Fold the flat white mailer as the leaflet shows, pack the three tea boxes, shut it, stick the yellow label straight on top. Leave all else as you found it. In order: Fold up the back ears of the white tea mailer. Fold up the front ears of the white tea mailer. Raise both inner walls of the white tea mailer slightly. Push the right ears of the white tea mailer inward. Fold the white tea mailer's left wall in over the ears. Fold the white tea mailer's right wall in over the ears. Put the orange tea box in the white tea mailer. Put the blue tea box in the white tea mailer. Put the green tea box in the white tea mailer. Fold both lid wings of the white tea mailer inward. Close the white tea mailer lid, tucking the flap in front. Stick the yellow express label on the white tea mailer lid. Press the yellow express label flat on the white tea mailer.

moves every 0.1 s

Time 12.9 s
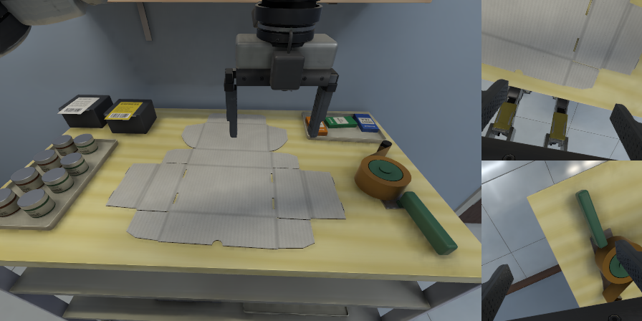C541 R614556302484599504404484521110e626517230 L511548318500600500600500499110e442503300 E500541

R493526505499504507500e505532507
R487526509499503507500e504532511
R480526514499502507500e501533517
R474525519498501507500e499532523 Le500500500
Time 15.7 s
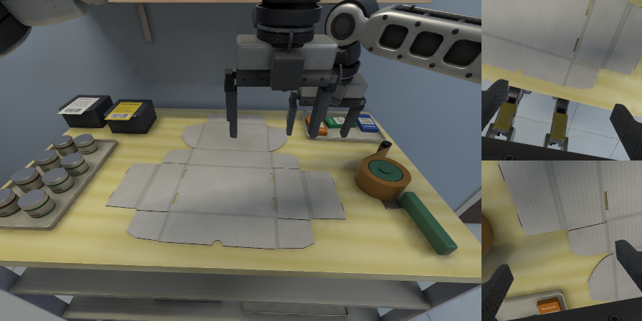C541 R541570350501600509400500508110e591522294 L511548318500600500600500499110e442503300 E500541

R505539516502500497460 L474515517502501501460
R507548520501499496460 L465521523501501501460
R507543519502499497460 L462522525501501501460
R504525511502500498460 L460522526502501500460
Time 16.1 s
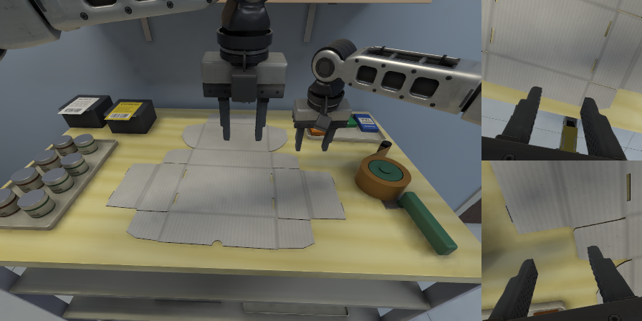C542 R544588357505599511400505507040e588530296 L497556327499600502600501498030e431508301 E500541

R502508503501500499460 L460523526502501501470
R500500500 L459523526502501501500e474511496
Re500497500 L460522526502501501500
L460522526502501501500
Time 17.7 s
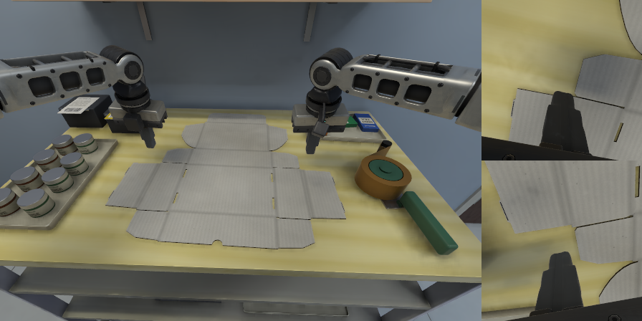C541 R544589358506599512400505507000e587530297 L438589366495599513600506493000e406528296 E500541

hold
R500502501499500500500 L500502501499500500500
R500511504496501499500 L500511504497500501500
R501522507493501499500 L500521509494500502500
R502527509492501498500 L500527511492500503500
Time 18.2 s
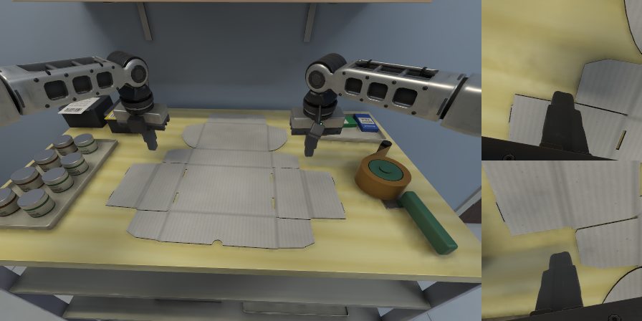C541 R544594360507600506400507507000e583533299 L438594368494599508599507492000e411530299 E500541

R502526509493501498500 L500526510492500503500
R501521505496501499500 L500521506
R500516501 L500515502
R500508500 L499508500
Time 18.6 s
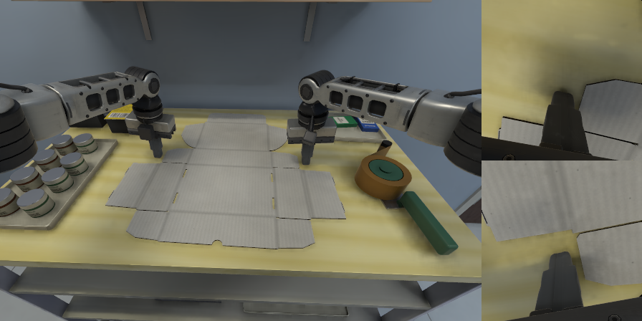C541 R545603362509600499401509508000e576538301 L438603371491600501599509492000e421536303 E500541

hold
hold
R494503500e495497503 L504504499
R489502500 L508501499
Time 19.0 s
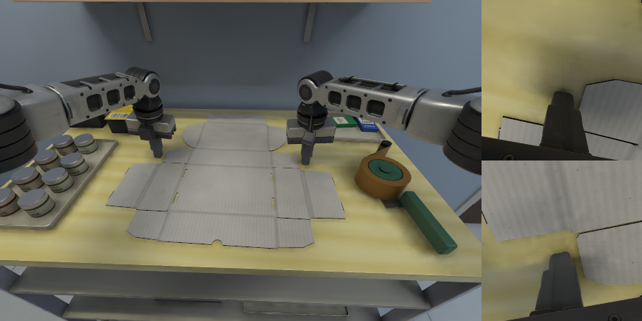C541 R544603363509600499401509508000e576537302 L438602371491600501599509492000e421536303 E500541

R488501500500499501500 L510501498
L508500499
L505498500
L503494500
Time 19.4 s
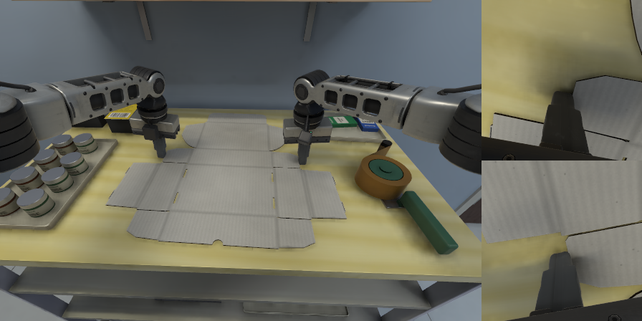C541 R542603362509600499401509508000e575537302 L441602371491600501599509492000e422536303 E500541

R498501500 L503488500
L504484500
Re500501500 L508478500e502486501
L513473499500500499500e503482501
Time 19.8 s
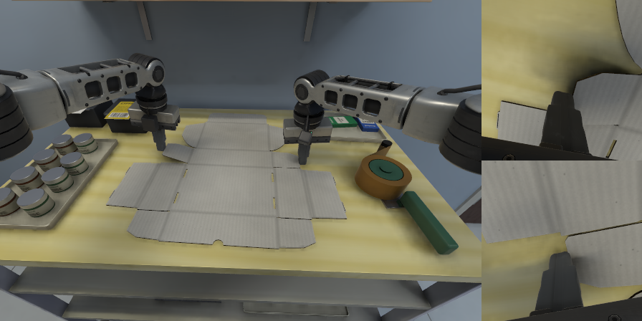C541 R543603362509600499401509508000e575537302 L443594371491600501599509492000e422532303 E500541

L521473499500500497500
L528476498499500495500
L536483498499500490500
L540492497499500486500
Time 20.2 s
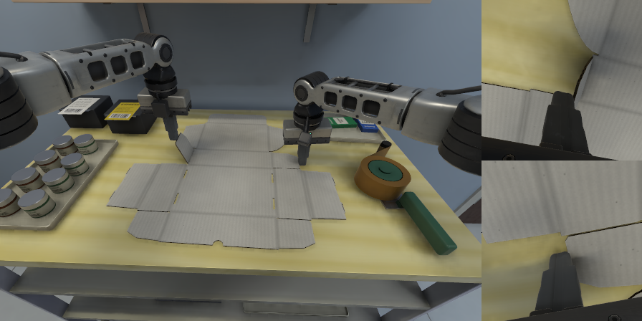C541 R542603362509600499401509508000e574537302 L456585370501600500600499492000e425528304 E500541

L540504497499500484500
L537512497499500484500
L530523498499500487500
L521530499499500491500
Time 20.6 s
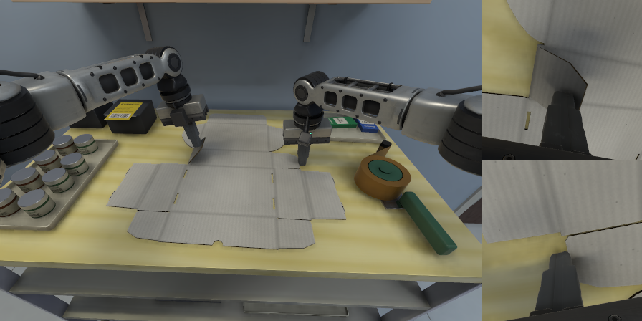C541 R542603362509600499401509508000e575537302 L470592368522598498597478492000e427534304 E500541

L511530500
L503526500
R497501500 L500521500e502508499
R495501500 L499516500e501504499
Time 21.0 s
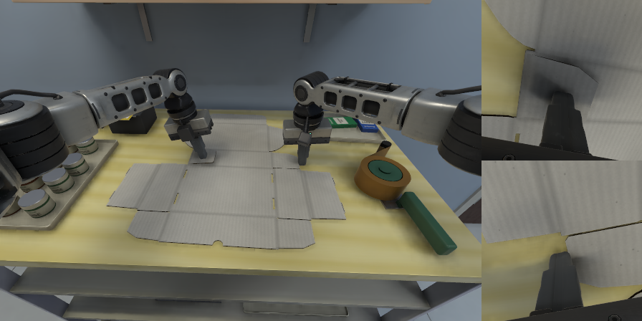C541 R542603363509600499401509508000e574537302 L472601368524597498597476492000e429540305 E500541

R495498501 L499512500
R495495501
R494489501
R492484501
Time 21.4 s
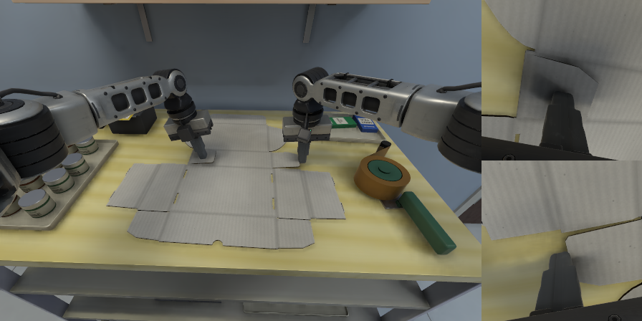C541 R542600363510600499401510508000e574536303 L472601369524597498597476492000e428540305 E500541

R488478501
R483474501
R475473502500500503500
R468477503500500506500
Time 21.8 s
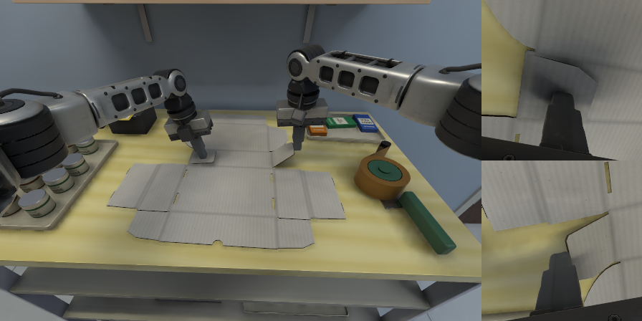C541 R535589363508600500401508508000e571532304 L472601369524597498597476492000e429540305 E500541

R462485503500499511500
R458494503501499515500
R458506503501500516500
R461517503501500516500
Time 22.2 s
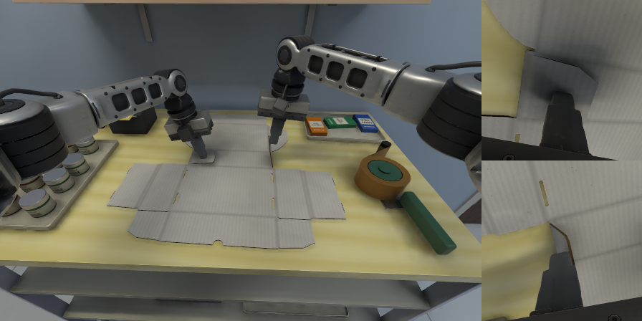C541 R518587364487599501401487508000e566532304 L472601369525597498597475492000e429540305 E500541

R469527503500500513500e493518501
R478530503500500509500e493517500 L498509500
R488530502e494515500 L497493501500500503500
R496526502e497512498 L494476498500500506500
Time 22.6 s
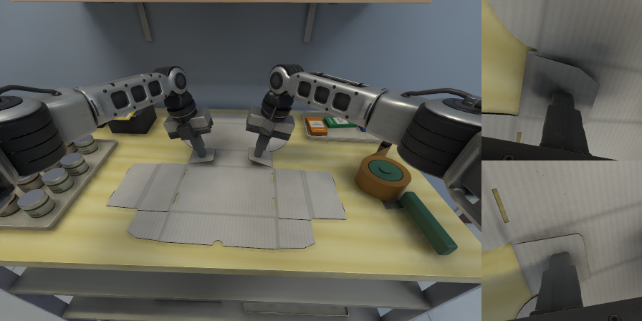C542 R510599365476597501403476508000e563539304 L472598368522598498597478492000e429538304 E500541

R500518500 L491466485501500506500
R501509500 L488471469501500506500
R503493499500500498500 L480488458500500506500
R505475497499500495500 L474501452500500506500e452489479
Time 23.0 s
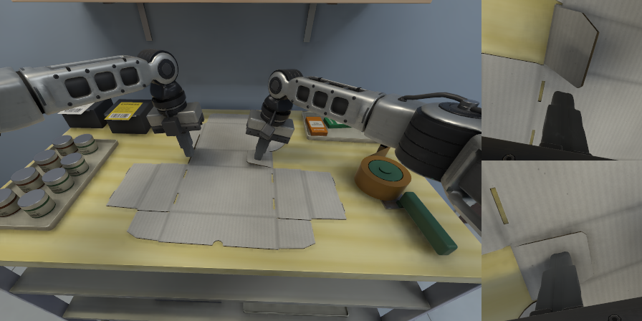C542 R511599364478598501403478508000e563541304 L465589354513599500599487492000e414531300 E500541

R506466484500500494500 L466506452500500506500
R508471466500500494500 L461507455500500506500
R515488454499500493500e540486491 L458508457499500507500
R520501448499500493500e541491488 L457508458499500507500
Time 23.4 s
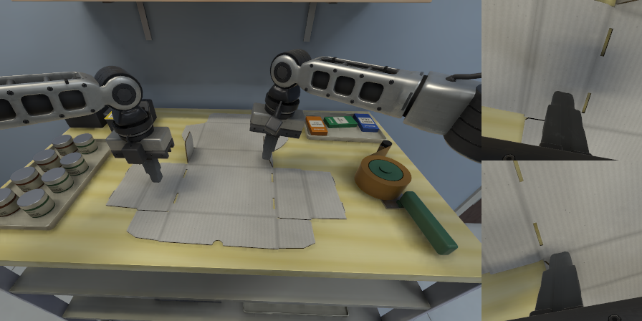C541 R516589349488599501401488508000e575533302 L448592335503600500600497492000e395528288 E500541

R526507448499500494500e541496485 L458510458500500506500
R533508450499500494500 L462514459500500506500
R536509452499500494500 L475520468500500507500
R536509452499500494500 L489524479500500506500
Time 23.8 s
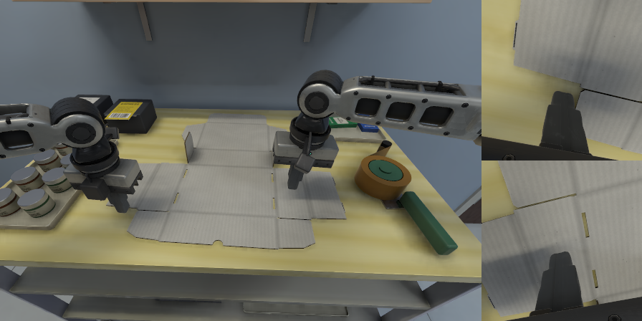C541 R530592328497600501400497508000e593532294 L434599319494600501599506492000e382530275 E500541

R535512453498500494500 L497517489499500504500
R532515454498500493500 L499506496
R521520464499500493500e514503488
R509524477499500494500
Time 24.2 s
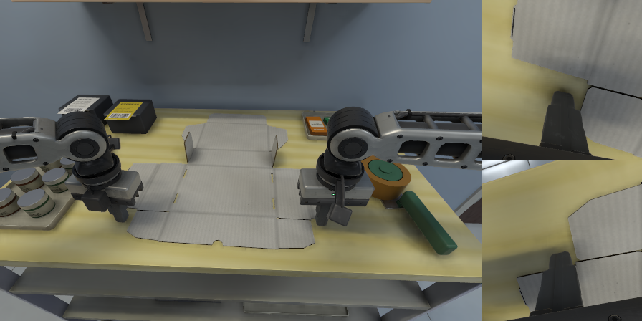C541 R540600311507600500401507508000e604534285 L434602317491600501599509492000e382531275 E500541

R502517489499500496500
hold
hold
hold
R495501500 L505501500
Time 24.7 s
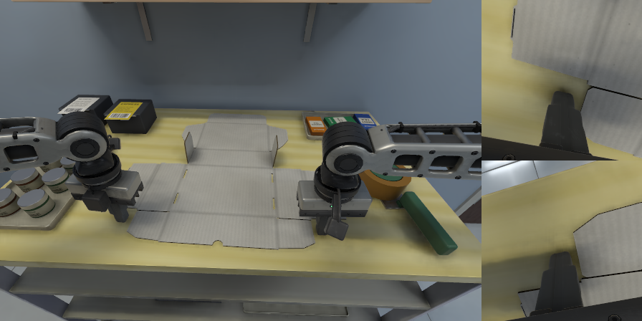C541 R541603309509600499401509508000e603535286 L434602317491600500599509492000e382531275 E500541

R491502500 L510502499
R494502501 L510502499
R497501501 L506501500
L504498500
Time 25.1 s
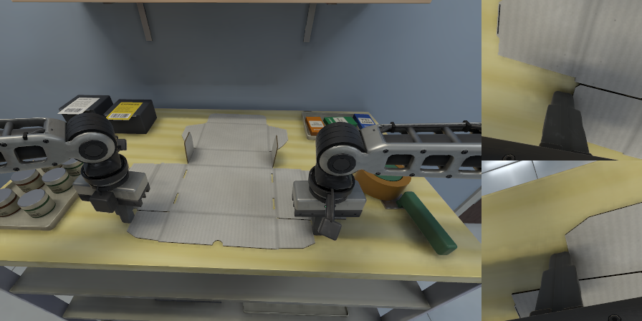C541 R538603309509600499401509508000e601536288 L437603317491600501599509493000e384532278 E500541

L503495500
L503489500
L504483500
L508477500
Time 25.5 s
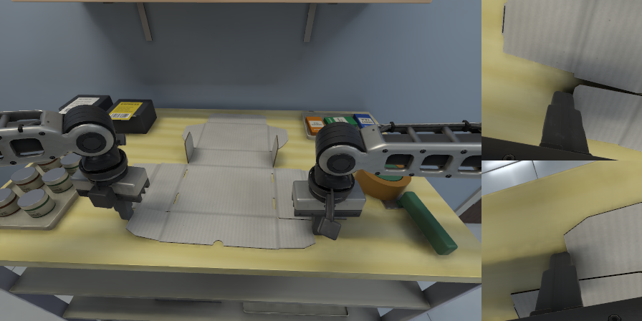C541 R539603309509600499401509508000e601536288 L438598317491600500599509493000e384530278 E500541

L514474499
L522473499500501497500e508486508
L528476498500500495500
L535484498500500490500
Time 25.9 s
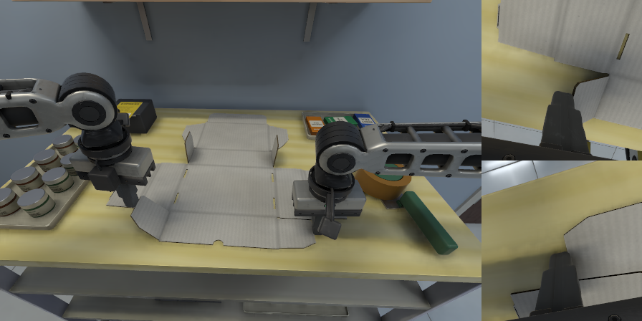C541 R539603309509600499401509508000e601535288 L446587317494600500600506492000e387525281 E500541

L540493497499500485500
L540504497499500483500
L537512498499500484500
L530523498499501488500
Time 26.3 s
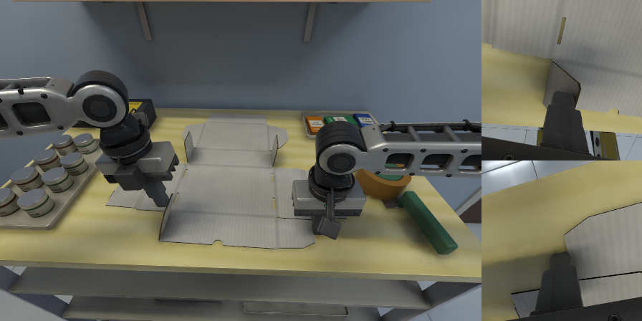C541 R538603309509600499401509508000e601535288 L462587315516599499598484492000e389528284 E500541

L521530499499500491500
L511530499e503514503
L503526500e502508502
R498501500 L500520500
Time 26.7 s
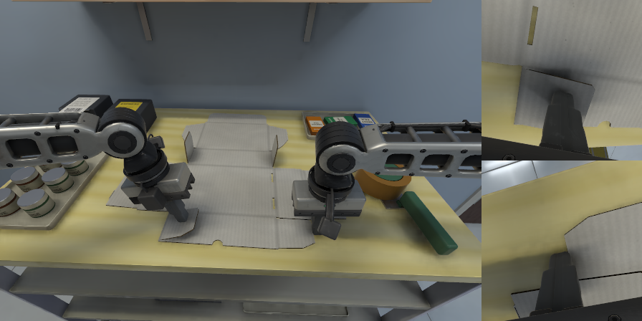C541 R538603309509600499401509508000e601536288 L468600315524597498597476493000e391534285 E500541

R497501501 L499515500
R496499501 L499512500
R496495501
R496489501 L499512500
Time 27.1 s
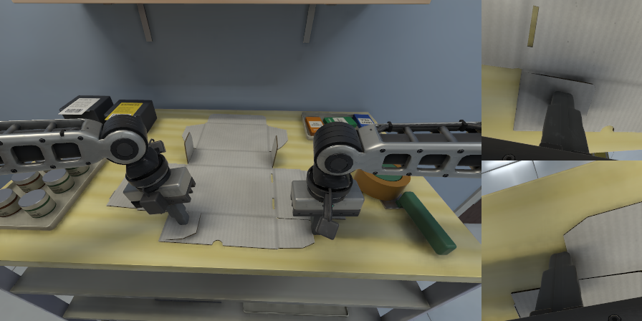C541 R538603309510599499401510508000e600535289 L468601315524597498597476493000e391535286 E500541

R493483501
R489478501
R484474501
R477473502500500504500
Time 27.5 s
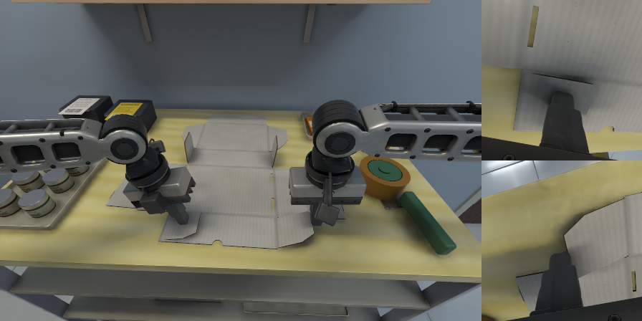C541 R535593310510599499401510508000e598532290 L468601315524597498597476493000e391535286 E500541

R469477502500499506500
R463485503500499511500e488494508
R459494503501500515500
R460505504501500516500
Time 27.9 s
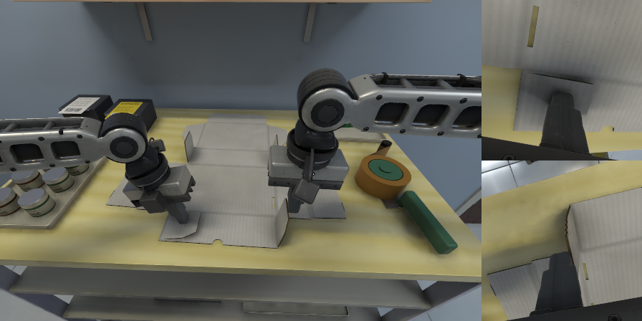C541 R521585310496600500400496508000e593528294 L468600315525597498597475493000e391535286 E500541

R462512504501500516500
R470523503501500513500
R479530503501500509500 L498509500
R489530502500500505500 L496493500500500502500
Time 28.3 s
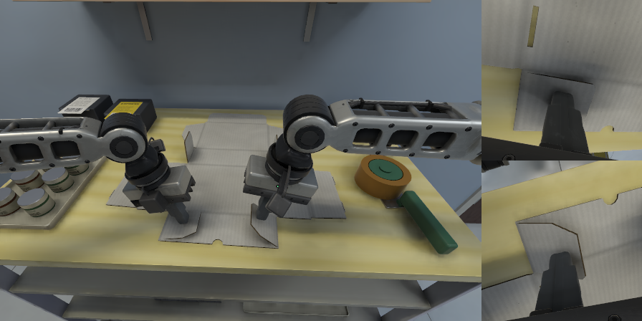C541 R507594312477597502403477508000e591537295 L468600315525597498597475493000e391535286 E500541

R496526501 L494474504500500504500
R500519500 L494465521501500505500e508479507
L493472537501501505530
R504490500499500498500 L482489545500501505500
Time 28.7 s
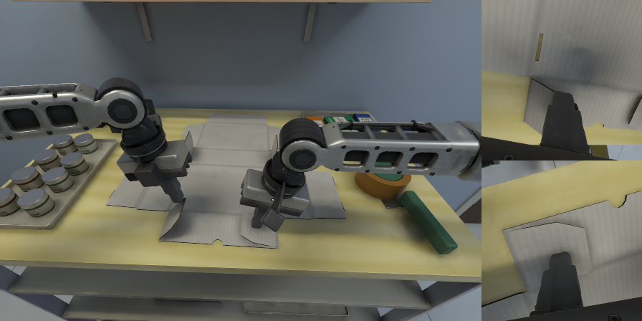C541 R506601312475597502403475508000e590541295 L466589323518598499598482492007e394529288 E500541

R507472503499500495500 L468502544500500504540
R509466520500500495500e495477504 L454508534500500504540
R513474536500500495530e495480504 L445510525501500505540
R525490541500500496500 L443514522501500505536
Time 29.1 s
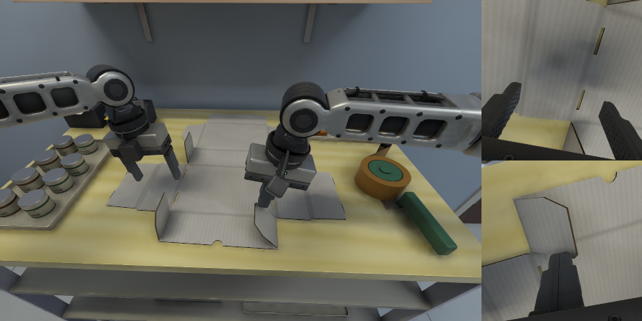C541 R511589320482598501402482508013e589533296 L447591339512599499599488492087e392530287 E500541

R539503537500500496540 L448518519501500505500
R551508528500500495540 L467522512501500505500e498504498
R558511518500500495540 L487525505501499504500
R559514513500500496536 L499516501500500503500
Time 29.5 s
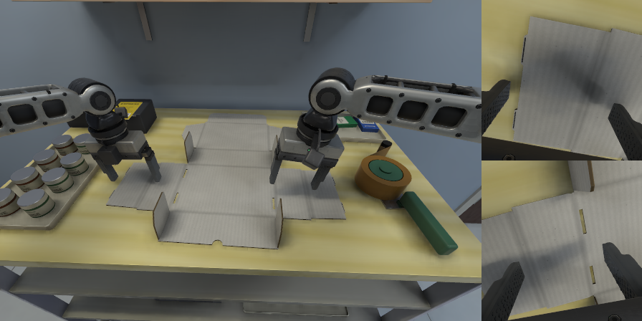C541 R531592332488599501401488508093e597534291 L432601344505600500600495492106e391533285 E500541

R554519511499500495500 L501506500500500501500
R533523507500500495500 L501500500
R512524503500500496500
R502516501500500497500 L500500500
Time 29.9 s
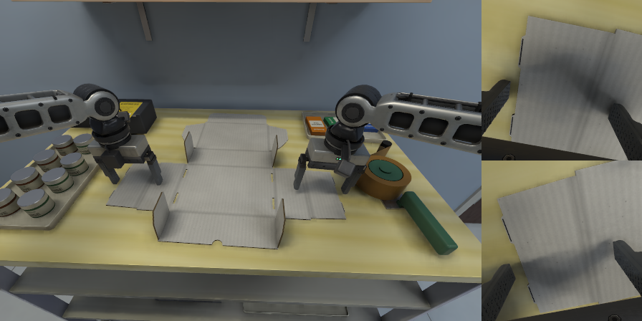C541 R547601335495600500400495508106e603537286 L433602344504600500600496492106e391533286 E500541

hold
hold
hold
R495501500e497496503 L504501500
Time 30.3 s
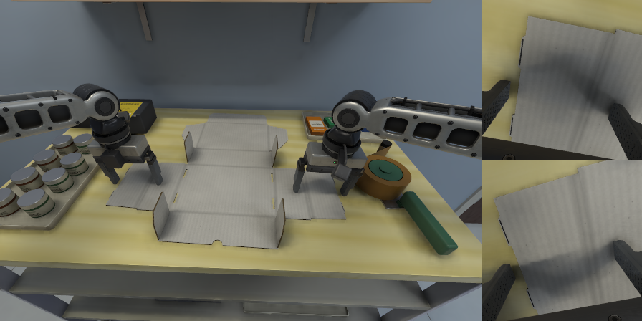C541 R547602335496600500400496508106e602538287 L433602344504600500600496492106e391533285 E500541

R491502500 L507502500
R492501501 L506502500
R495500500 L505500500
R497494500 L504494500
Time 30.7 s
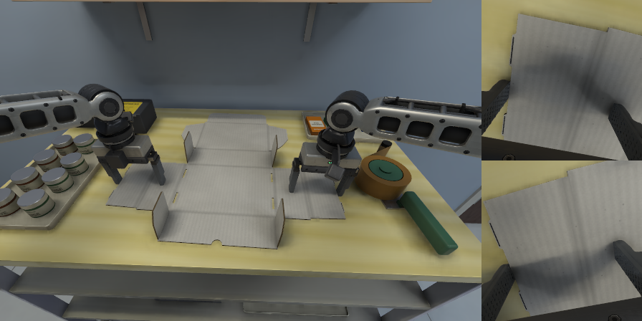C542 R544602335497600500400497508107e600537288 L434602344504600500600496492107e392533286 E500541

R498489500 L503489500
R501496500 L499496500
R503508500 L497508501
R501510500 L499510501500500500500
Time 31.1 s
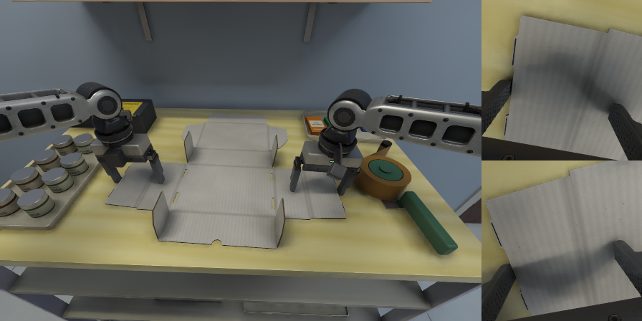C541 R545602335496600500400496508106e601537288 L434602345504600500600496492106e392533286 E500541

R497503500 L503503500
R495492500 L505492499
R496482501 L504482500
R493472500 L507472499
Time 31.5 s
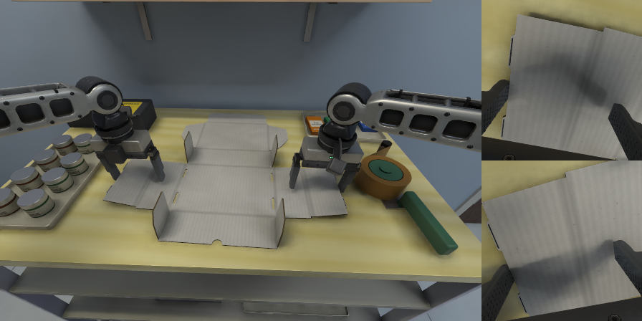C541 R544598335497600500400497508107e600536288 L435597344503600500600497492107e392532286 E500541

R489467500 L511467499
R483465501 L516465499e505482503
R478465502e487483509 L522465499
R472466502 L528465498
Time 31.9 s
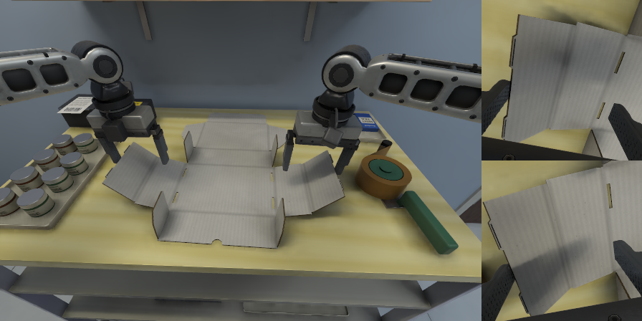C541 R537583336497600500400497508106e597530291 L442582344503600500600497492106e394525288 E500541

R472468502 L528469498
R491480501 L509481499
R515492499 L486492501
R534499498 L467498503
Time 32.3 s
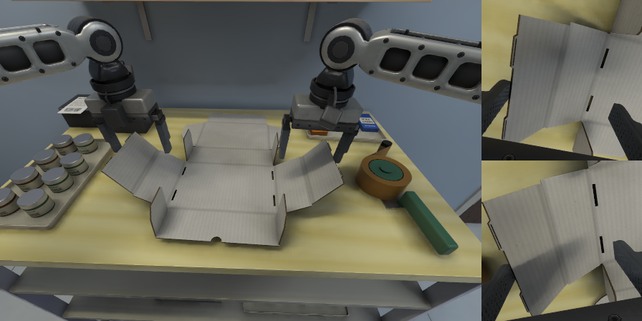C542 R537576336496600500400496508106e595526292 L442575344504600500600496492106e396522288 E500541

R540500496 L462500503500500499485
R526499489500499500500 L489499501500500497500
R508497482500496500500 L523497498499500494475
R499496477500485499500e508494492 L545495497499500493500
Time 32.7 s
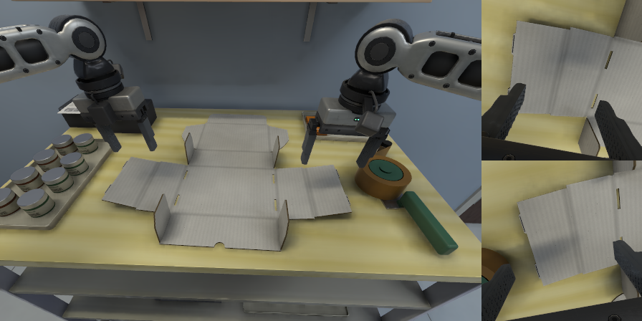C541 R546575330496600500400496502106e604527285 L442574344510599499599489492075e393523286 E500541

R496496475500475499500 L552496496500500493485
R491497475500470499500 L554501496500500493500e519498515
R487499477500469499500 L553508496499500492485
R482501481500470499500 L550516496499500492500
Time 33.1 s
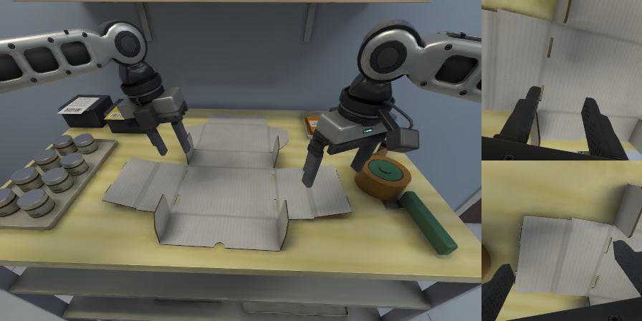C541 R541574320497600499409497458106e605525284 L466576342521598498597479492045e401524293 E500541

R478503485500470499500 L548523496500500492485
R476504488500470500500 L547526497500500493500
R475504489501470500503 L547527497500500493485
R475504490501469500500 L546528497500500492500e523517512
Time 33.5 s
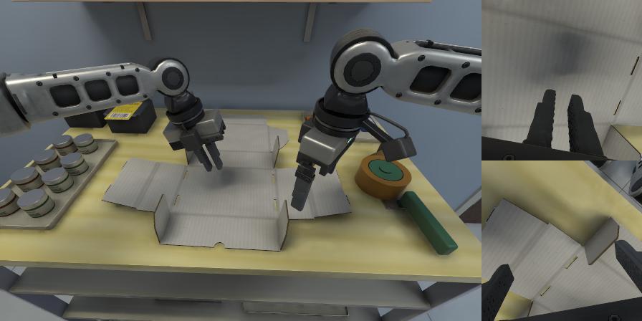C541 R531576314498600500437499422109e600526288 L487588340532595497595468492015e410531298 E500541

R475505490500469499500 L542529497499500492485e521518509
R475507491500470499500 L528529498499500492500e512521504
R477510491501471499500 L513528499500500493500e503520500
R482516494501474500500 L503525500501500496500e499517498
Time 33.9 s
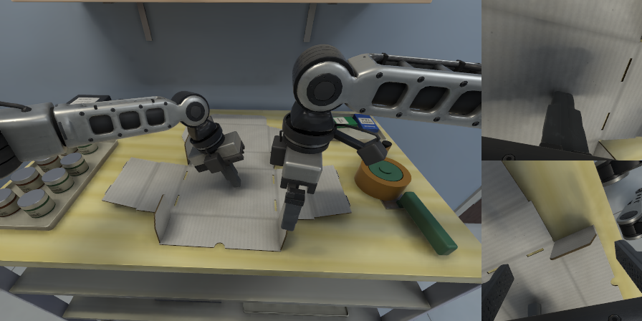C541 R520580310500600500478500402109e592528294 L497600339541591496591459493000e416540301 E500541

R489521497500480500500 L500521500500500498500e500511499
R495521500500489500500 L500513500e501505500
R499517502 Le500505499
R501509503 L500512500
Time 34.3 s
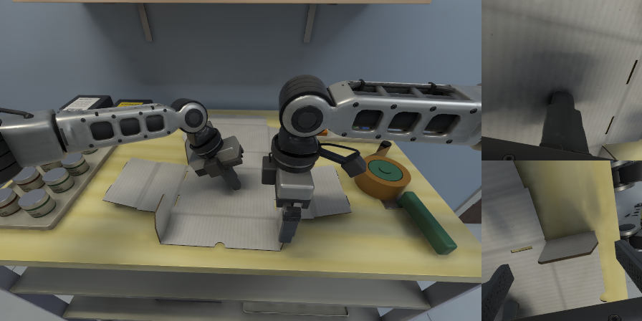C541 R518587311500600500492500400109e589532296 L497602340543590497590457492000e415542301 E500541

R501503502
hold
L500512500500500501500
hold
hold
